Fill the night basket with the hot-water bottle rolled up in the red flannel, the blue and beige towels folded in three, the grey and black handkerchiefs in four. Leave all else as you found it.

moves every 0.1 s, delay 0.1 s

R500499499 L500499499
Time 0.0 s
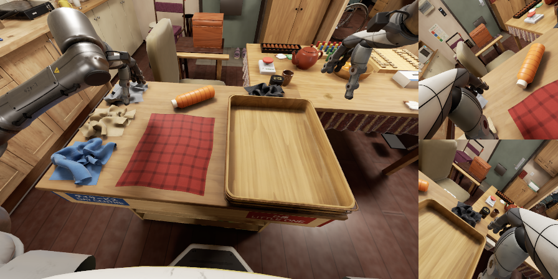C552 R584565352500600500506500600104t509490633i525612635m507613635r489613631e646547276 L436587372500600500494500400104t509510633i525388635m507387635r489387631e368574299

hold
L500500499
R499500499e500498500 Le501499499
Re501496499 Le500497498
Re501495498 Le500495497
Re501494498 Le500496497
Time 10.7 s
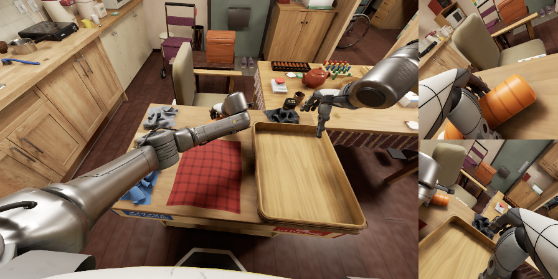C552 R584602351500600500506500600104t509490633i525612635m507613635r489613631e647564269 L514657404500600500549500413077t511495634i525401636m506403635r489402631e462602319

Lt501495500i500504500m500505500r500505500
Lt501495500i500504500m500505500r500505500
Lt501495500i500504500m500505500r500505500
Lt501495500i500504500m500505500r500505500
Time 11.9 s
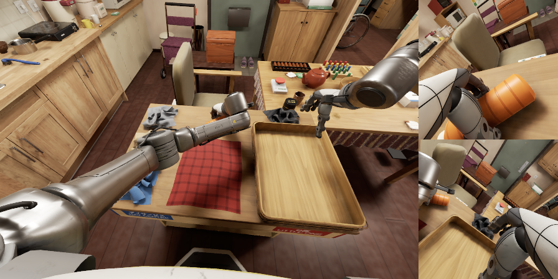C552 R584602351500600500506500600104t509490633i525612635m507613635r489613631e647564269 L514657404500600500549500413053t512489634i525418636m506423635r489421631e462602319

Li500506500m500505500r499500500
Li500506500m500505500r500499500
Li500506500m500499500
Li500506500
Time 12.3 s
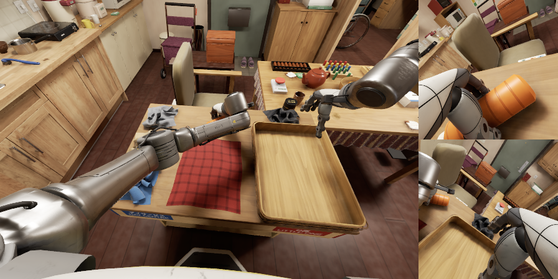C552 R584602351500600500506500600104t509490633i525612635m507613635r489613631e647564269 L514657404500600500549500413049t512491634i525425636m506426636r489422631e462602319

Lt501496500i500501499m500502499
Lt501484499i499506498m500506499r500502500
Lt502474497i499511497m500508498r500503499
Lt502468495i499516496m500510497r500504499
Lt502470494i498517495r500504499
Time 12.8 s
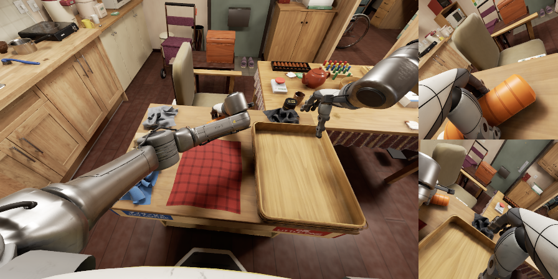C552 R584602351500600500506500600104t509490633i525612635m507613635r489613631e647564269 L514658404500600500549500413044t513486634i525426635m506426636r489423631e462602319

Lt502470494i498519494m500512496
Lt502470494
Lt502471494
Lt502471494m499512496
Lt502471494i498518495
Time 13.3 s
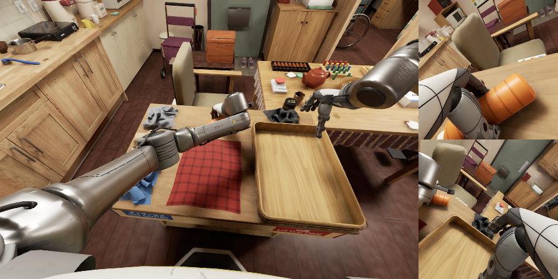C552 R584602351500600500506500600104t509490633i525612635m507613635r489613631e647564269 L514658404500600500549501413042t513485634i525427635m506427635r489424631e462602319

Lt502471494
Lt501470494
L499497498t501470494
Lt501470494
Lt501470494
Lt501470494
Lt501470494
L499496499t501470494
L498491498t501470494
L498486496t501470495e495495505
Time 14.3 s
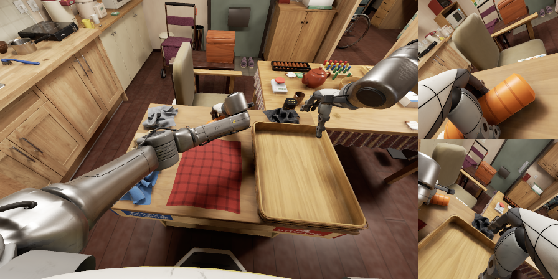C552 R584602351500600500506500600104t509490633i525612635m507613635r489613631e647564268 L514657404500600500549501413042t513485634i525427635m506427636r489424631e461602319

L498481494500501499500t501470495
L497477491499503499500t501470495
L495478483499505500500t501470494
L494484474499506500500t501470494
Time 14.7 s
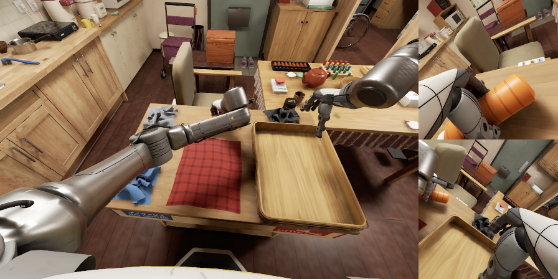C552 R584602351500600500506500600104t509490633i525612635m507613635r489613631e647563268 L513648399501600500545500411042t513486634i525427635m506427636r489424631e454602320

L493489469500507500500t501470494
L493492468500507500500t501470494
L493494467499507501500t500470494e479511493
L494495467499508501500t500470494e480509493
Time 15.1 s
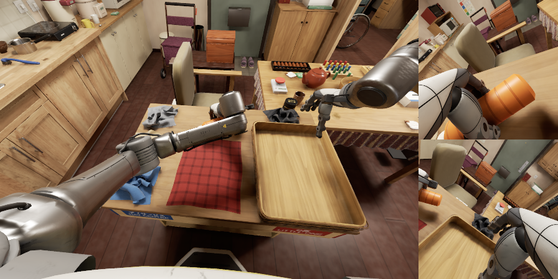C552 R584602351500600500506500600104t509490633i525612635m507613635r489613631e647563269 L511645386500600501536501407042t513486634i525427635m506427636r489424631e443609317

L494496467499508500500t500470494e481510492
L493497467499507500500t500470494e482510491
L493497467499507500500t500470494e483510491
L493497468499508500500t500470494e483509491
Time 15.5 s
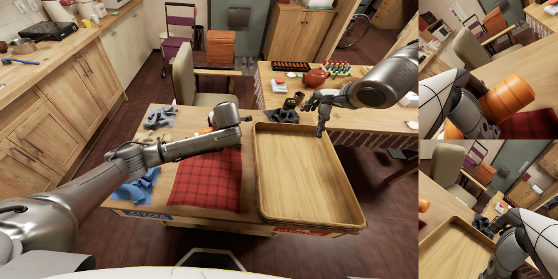C552 R584602351500600500506500600104t509490633i525612635m507613635r489613631e647564269 L509644373501600501525501403042t513486634i525427635m506427636r489424631e434614313

L493499467499508500500t500470494e483509491
L493499467499507500500t500470494e484508491
L493499467499508501500t500470494e485508490
L492499467499508501500t500470494e485507490
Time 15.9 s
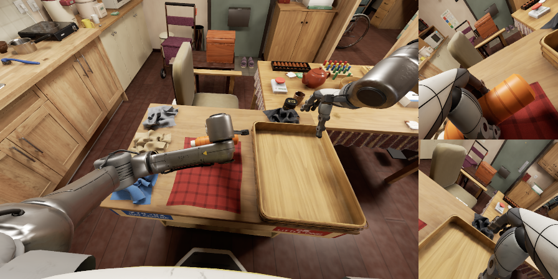C552 R584602351500600500506500600104t509490633i525612635m507613635r489613631e648564269 L506644359500600501513500401042t513486634i525427635m506427636r489424631e427618308

L493501467499508500500t500470494e484507490
L493502468499508500500t500470494e485506490
L493502468499508500500t500470494e485506489
L492502468500507500500t499470494e485506489
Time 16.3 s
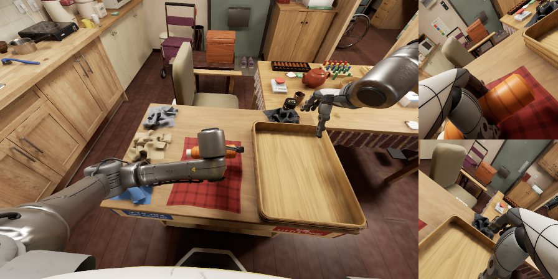C552 R584602351500600500506500600104t509490633i525612635m507613635r489613631e648564269 L503646345501600500501500400042t513486634i525427635m506427636r489424631e420621303

L493504469500507500500t499470494e486506489
L494506472499506500500t499470494e488505489
L496510479499505500500t499470494e491504491
L497513487t499470494
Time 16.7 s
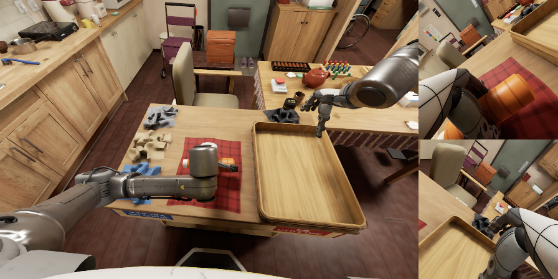C552 R584602352500600500506500600104t509490633i525612635m507613635r489613631e648564269 L501649334501600500492500400042t513486634i525427635m506427636r489424631e414623298

L498511492499502501500t499470494
L499508495t499470494
L499503498t499470494
Lt499470494
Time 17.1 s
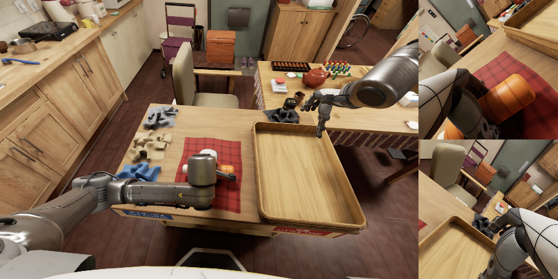C552 R584602352500600500506500600104t509490633i525612635m507613635r489613631e648564269 L501654331500600500490500400042t513486634i525427635m506427636r489424631e413625296

L499498499t499470494
Lt499470494
Lt499470494
Lt499470494
L499498499t499470494
L499499500t498470494
Lt498470494
Lt498470494r500503500
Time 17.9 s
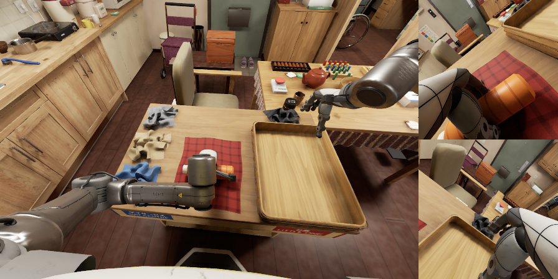C552 R584602352500600500506500600104t509490633i525612635m507613635r489613631e648564269 L501654332500600499491499400042t513486634i525427635m506427636r489424631e413625296

Lt498470494
Lt498470494
Lt498470494m500512495r500504499
L499499499t498470494
L499500499t498470494
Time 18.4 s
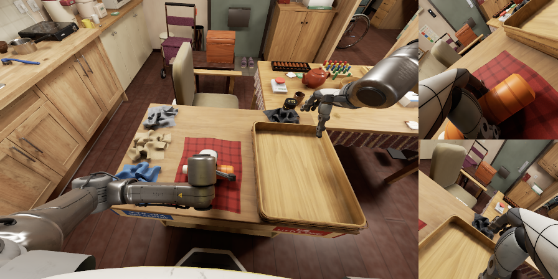C552 R584602352500600500506500600104t509490633i525612635m507613635r489613631e648564269 L501654332500600499490499400042t513486634i525428635m507427635r489424631e413625296

L499501498t498470494
L499502498501500500500t498470494
L499502499t498470494
L499502499t498470494
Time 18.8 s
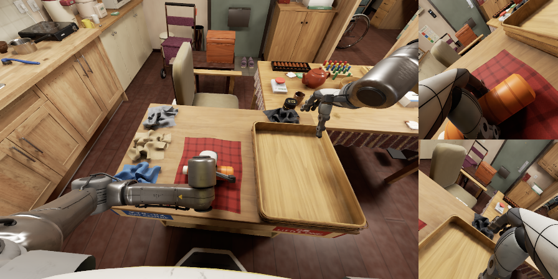C552 R584602352500600500506500600104t509490633i525612635m507613635r489613631e648564269 L501656332500600500490500400042t513486634i525428635m507427635r489424631e412625295

L499501499t498470494
L499501499t498470494
L499500499t498470494
Lt498470494
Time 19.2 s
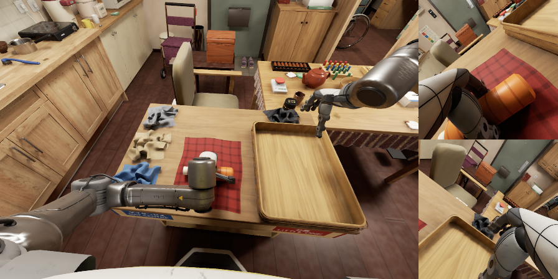C552 R584602352500600500506500600104t509490633i525612635m507613635r489613631e648564269 L501657332500600500491500400042t513486634i525428635m507427635r489424631e412626294

Lt498470494
Lt498470494
Lt498470494
Lt497470494
Lt497470494
Lt497470494
Lt497470494
Lt497470494
L499499499t497470494
L499500499t497470494
L499501499t497470494
L499501499500501499500t497470494
L499502499t497470494
L499503499t497470494
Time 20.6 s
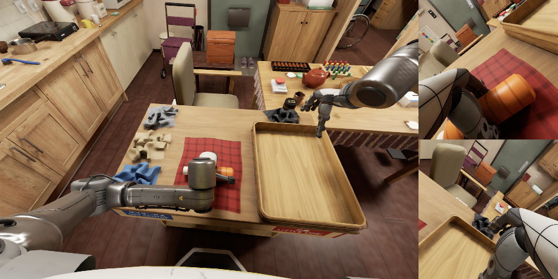C552 R584602352500600500506500600104t509490633i525612635m507613635r489613631e648564269 L501658332501600501490501401042t513486634i525428635m507428635r489425631e412626294

L499503499t497470494
Lt497471494
Lt502470494i498517495m499511497r500503499
Lt502471494
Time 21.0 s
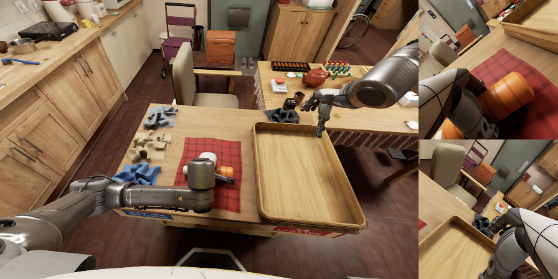C552 R584602352500600500506500600104t509490633i525612635m507613635r489613631e648564269 L501658332501600501490501401037t513482633i525429635m507429635r489425631e411626294

Lt502471494
Lt502471494i498517495
Lt502471494m500511497
Lt502471494
Lt502471494i498518495
L499498499500500500500t502470494
Lt502470494
Lt503470493m499512496
Lt503470493
L499498499t503470493
Lt503470493
Lt503470493i498519494
Lt503470493
L499499499t502471494i498518495
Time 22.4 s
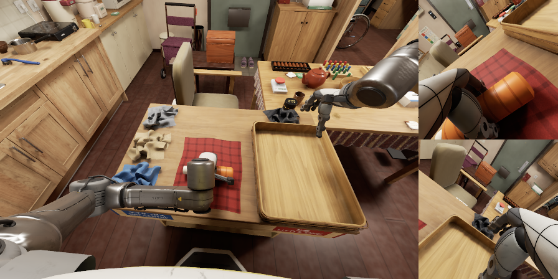C552 R584602352500600500506500600104t509490633i525612635m507613635r489613631e648564269 L501658332501600501490501401036t513482633i526429636m507429636r489425631e411626294

Lt501481497i498506498m500502499r500496501
Lt499500500i500487500m500485500r500491501
Lt498511501i501476500m500478500r500484501
Lt498515500i500477499r500485500
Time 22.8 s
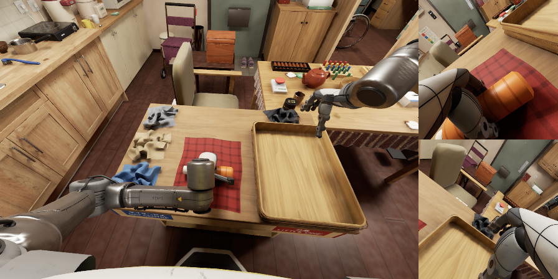C552 R584602352500600500506500600104t509490633i525612635m507613635r489613631e648564269 L501658332501600501490501401044t513481634i525421636m507421636r489419632e411626294

Li499485499m500484499r500488499
Lt499504500i499496500m500493500
Lm500498500
Lt500499500i500502500
